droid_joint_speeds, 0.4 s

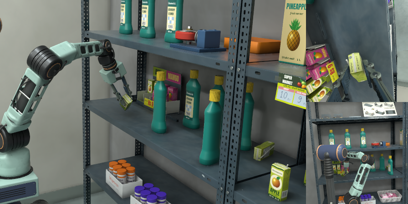R joints 71 33 103 100 -44 61 123, 555 53 90, 49 12 -87, -87 -7 -50, 33. Torso joints 42. Base. Camera -264 -1479 532, 52 82 -25, 85 -53 3

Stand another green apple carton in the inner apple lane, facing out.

[-0.41, -0.36, -0.36, -0.06, -0.31, 0.08, -0.02, 0.78, -0.001, 0.000, 0.000, 0.000]
